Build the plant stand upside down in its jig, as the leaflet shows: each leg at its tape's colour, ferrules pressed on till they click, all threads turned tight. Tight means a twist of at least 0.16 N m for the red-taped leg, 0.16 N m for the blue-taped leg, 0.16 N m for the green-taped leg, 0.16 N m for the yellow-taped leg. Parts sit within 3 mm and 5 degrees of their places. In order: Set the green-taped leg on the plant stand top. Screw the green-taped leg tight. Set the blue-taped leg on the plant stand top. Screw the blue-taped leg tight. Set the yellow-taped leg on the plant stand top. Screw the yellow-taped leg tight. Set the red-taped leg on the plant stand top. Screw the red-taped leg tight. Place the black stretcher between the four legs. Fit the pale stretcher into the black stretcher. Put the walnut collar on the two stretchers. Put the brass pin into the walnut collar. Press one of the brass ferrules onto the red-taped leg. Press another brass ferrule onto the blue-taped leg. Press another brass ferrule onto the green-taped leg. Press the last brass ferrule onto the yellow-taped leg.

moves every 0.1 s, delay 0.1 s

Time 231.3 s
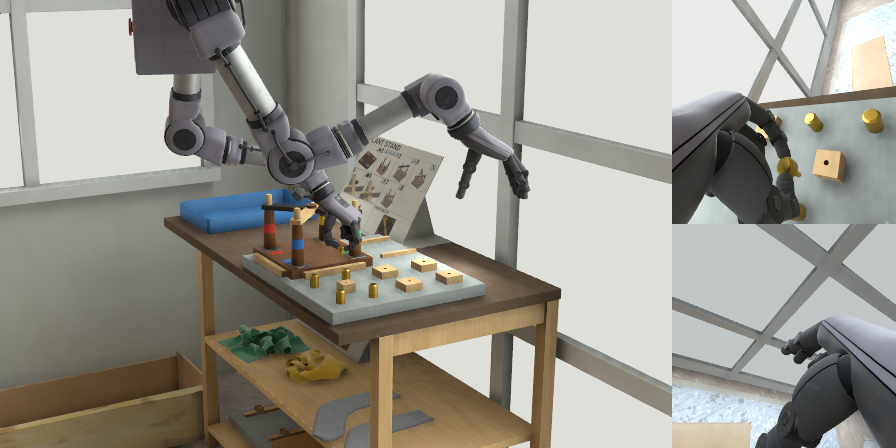C516 R575622742500600500599500516096t515488623i526605624m505606625r484606622l460602603e477604739 L503687865499600500407499536006t514470608i522442610m505456565r488459558l473461553e410610850

L483478545m500499498r500499499l500499499
L483479547
L483480547
L484480547
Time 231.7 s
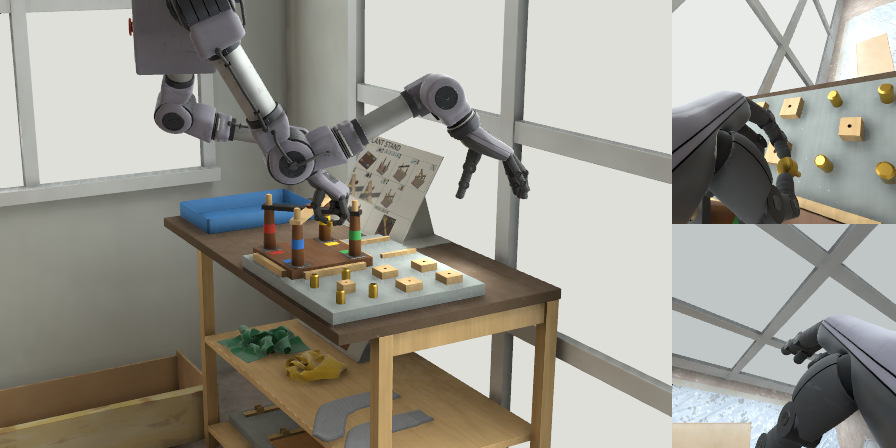C516 R575622743500600500599500516096t515488623i526605624m505606625r484606622l460602603e477604739 L496677883499600500407499536006t514470608i522442610m505455563r488458556l472460551e402600871

L484481546
L484482545
L483483546
L485488542
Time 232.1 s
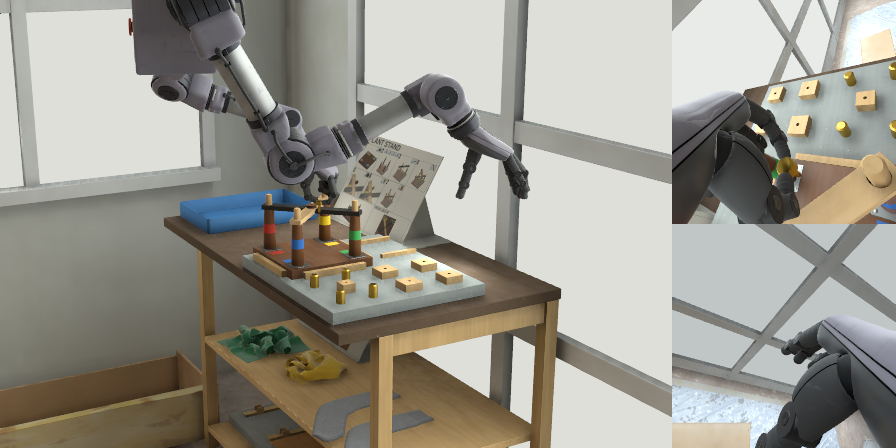C516 R575622742500600500599500516096t515488623i526605624m505606625r484606622l460602603e477604739 L489668903499600500407499536006t514470608i522442610m505455562r488458556l472460551e399583890

L488497533
L493505519
L496506508
Lt502495499i499506497
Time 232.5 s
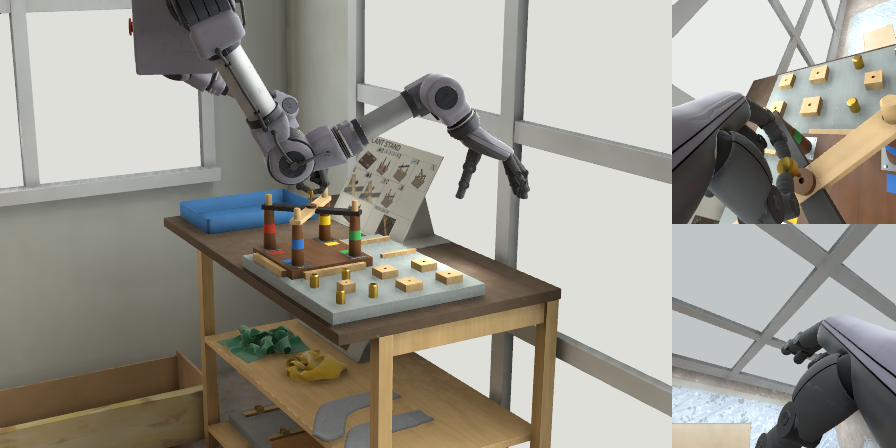C516 R575622743500600500599500516096t515488623i526605624m505606625r484606622l460602603e477604739 L484666917500600500407500536006t514470608i522442610m505455562r488458556l472460551e401575897

hold
hold
L501500500
L501501500
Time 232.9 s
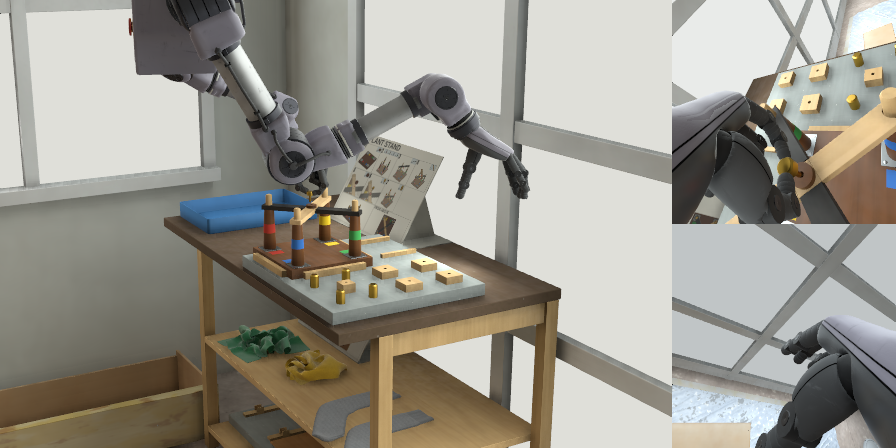C516 R575622742500600500599500516096t515488623i526605624m505606625r484606622l460602603e477604739 L483667918499600500407499536006t515470609i522442610m505455562r488458556l472460551e401575897

L502502500
L501503499
L501504499
L500505500
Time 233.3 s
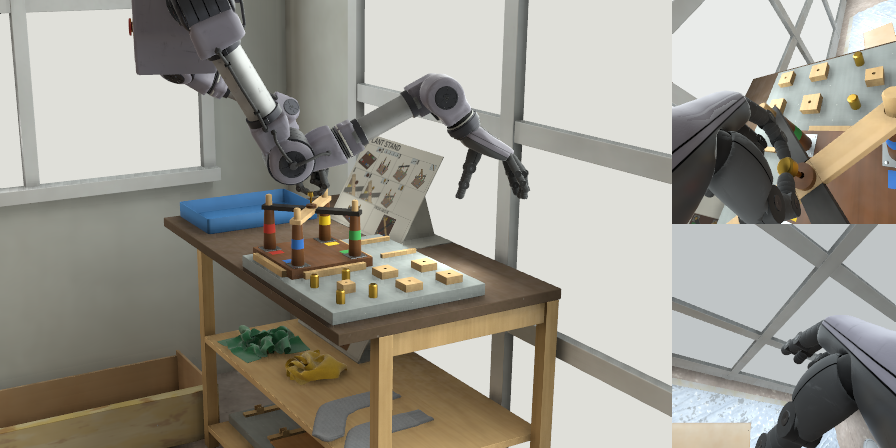C516 R575622743500600500599500516096t515488623i526605624m505606625r484606622l460602603e477604739 L484668918499600500407499536006t515470609i522443610m505455562r488458556l472460551e402576896

L500505501
L500505501
L500506500
L500506499
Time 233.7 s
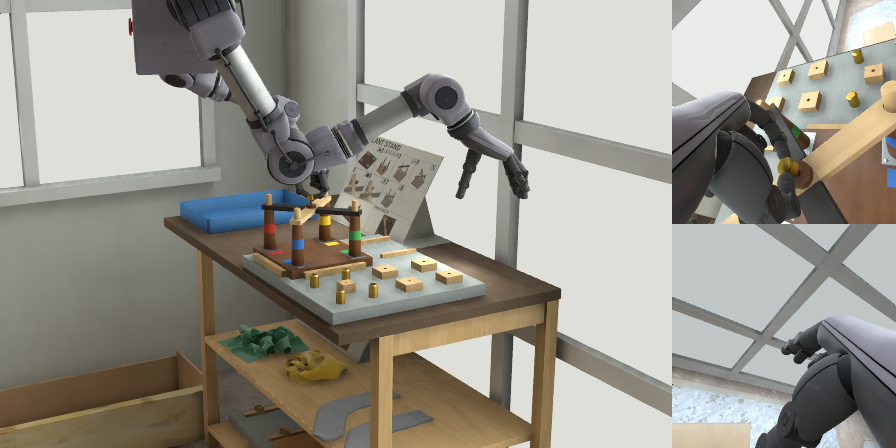C516 R575622743500600500599500516096t515488623i526605624m505606625r484606622l460602603e477604739 L484670918499600500407499536006t515470609i522443610m505455562r488458556l472460551e403579895

L500506500
L500506500
L500505500
L500505500
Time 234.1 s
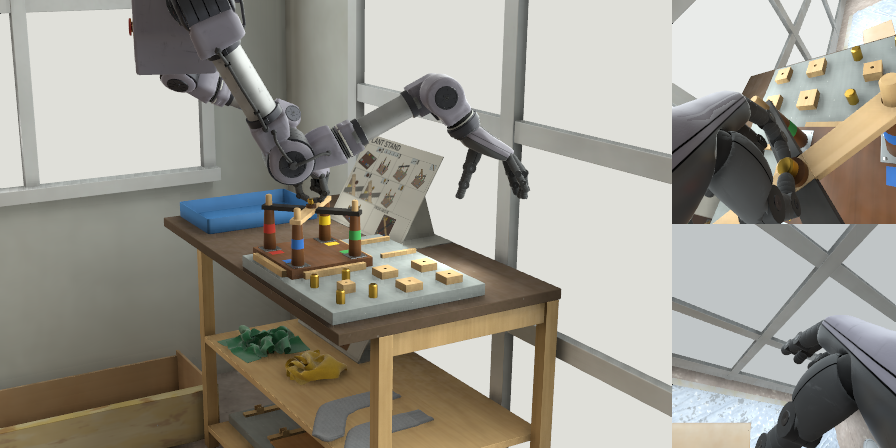C516 R575622743500600500599500516096t515488623i526605624m505606625r484606622l460602603e477604739 L484673918499600500407499536006t515470609i522443610m505455562r488458556l472460551e404581893

L500504500
hold
L500500500
hold
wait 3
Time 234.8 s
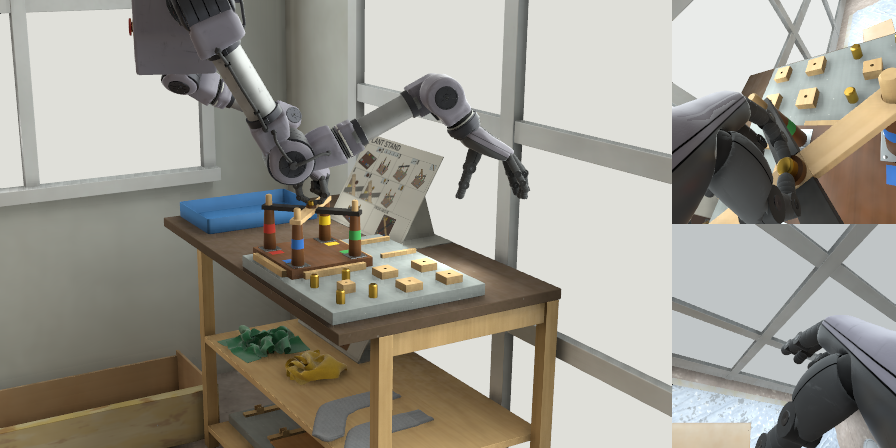C516 R575623743500600500599500516096t515488623i526605624m505606625r484606622l460602603e477604739 L484674918499600500407499536006t515470609i522443610m505455562r488458556l472460551e405582892

hold
L500501499t501497499i500503498
Lt500499500i500501500
Lt500501500i500499500
L500500500
L500499500t500501500i500499500
L500496500t500501500i500499500
L500491500t500505500i500495500
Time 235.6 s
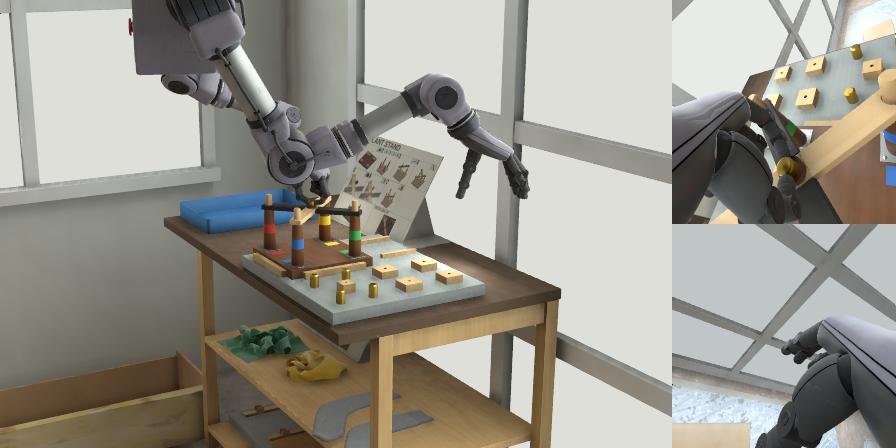C516 R575622742500600500599500516096t515488623i526605624m505606625r484606622l460602603e477604739 L484673918499600500407499536009t515472609i522441610m505455562r488458556l472460551e404582892

L500487500t501507501i501490500m500501505r500501504l500501503
L500485500t501506500i501491500m500502507r500502506l500501504
L499485500t501502500m500502508r500502507l500501505
L500490500t500498499m500500506r500501505l500501504
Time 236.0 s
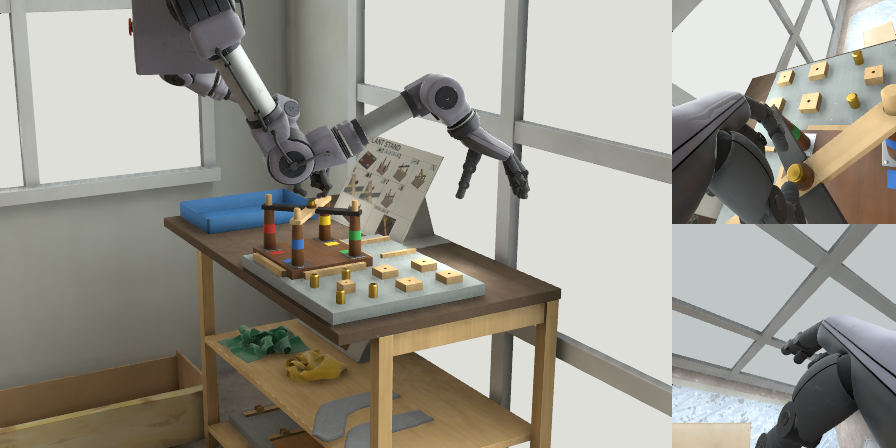C516 R575622742500600500599500516096t515488623i526605624m505606625r484606622l460602603e477604739 L484668918499600500407499536020t516479609i523432610m505457568r489459561l473461555e402577895

L500497500m500499504r500500504l500501504
Lm500499503
hold
hold
Lt500502503i500496505m500500504
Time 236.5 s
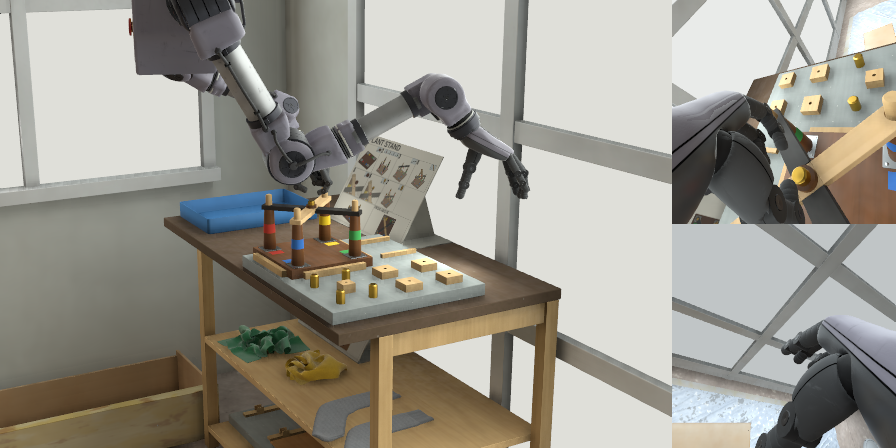C516 R575622743500600500599500516096t515488623i526605624m505606625r484606622l460602603e477604739 L484666918499600500407499536018t515477608i523431610m505456574r489460566l473462559e401575897

Lt499511512i501485513m500495522
Lt499525515i502472514m500472543
Lt500530510i502474508m500449543
Lt501522503i502481500m500446525
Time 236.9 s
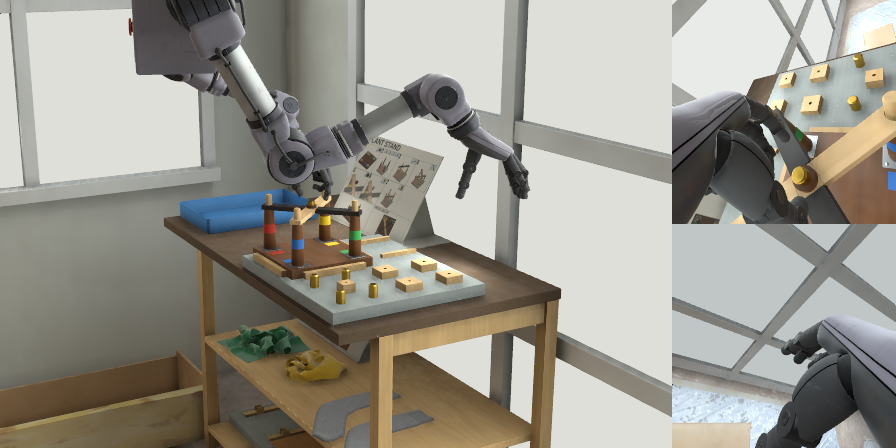C516 R575622743500600500599500516096t515488623i526605624m505606625r484606622l460602603e477604739 L484666918499600500407499536042t514489620i524413624m505450600r489460566l473462559e401575897

Li501492499m500467506
Lt500504499m500484500
hold
hold
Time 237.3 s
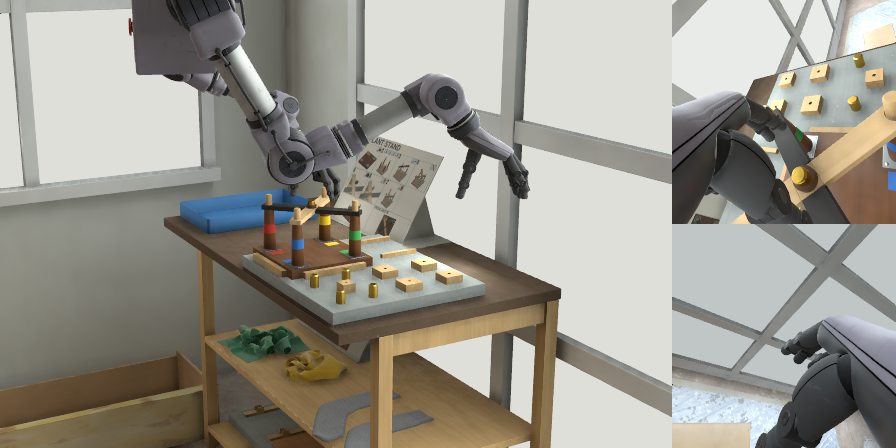C516 R575622743500600500599500516096t515488623i526605624m505606625r484606622l460602603e477604739 L484666918499600500407499536096t515511623i526394624m505395625r489460566l473462559e401575897

Lt500501500
L500499499t500493501i500501500m500502500
L503496493t500489501i500505501m500506500
L507493486t500487501i499508501m500509500
L512497474t500489500i499509500m500510500
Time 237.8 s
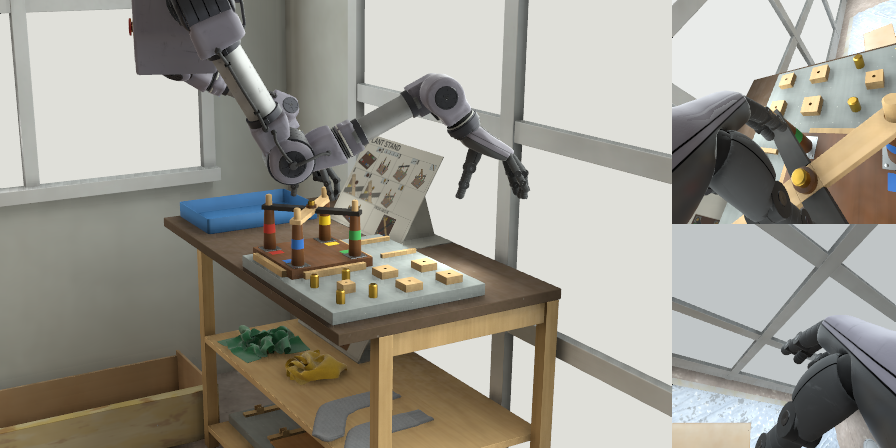C516 R575622743500600500599500516096t515488623i526605624m505606625r484606622l460602603e477604739 L484666916499600500407499536094t515505624i526397625m505396625r489460566l473462559e401574897

L515504463t500490500i499510500m500510500
L515510454t500489500i499509500m500511500
L513513453t500489500i499510500m500511500
L508515451500500499500t500494500i499510500m500511500
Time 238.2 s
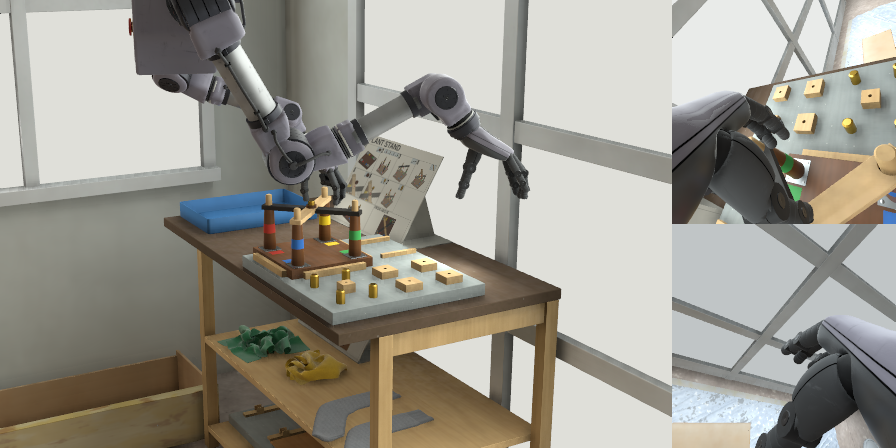C516 R575622742500600500599500516096t515488623i526605624m505606625r484606622l460602603e477604739 L490667902499600500407499536067t515492624i524410625m505410625r489460566l473462559e399583890

L503516451t500496500i499511500m500511500
L496519450t500497500i500505500m500505500
L492521453i500505500m500504500
L489526457t500501500i500501500m500501500
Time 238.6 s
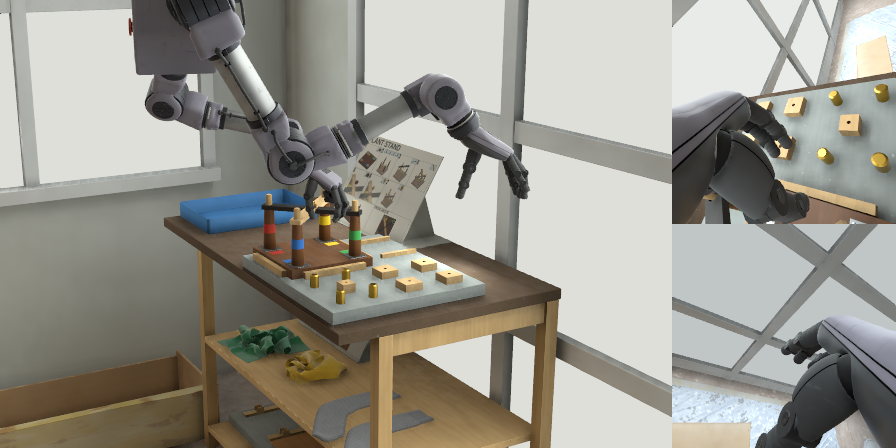C516 R575622742500600500599500516096t515488623i526605624m505606625r484606622l460602603e477604739 L492673882500600500407500536047t515484624i523422625m505423625r489460566l473462559e397597873

L488532462t500496500i500504500m500503500r500500499l500500499
L489537471t500499500i500501500m500501500r500501500l500500501
L492538481t500498500i500501500m500501500l500500501
L496532491r500500501
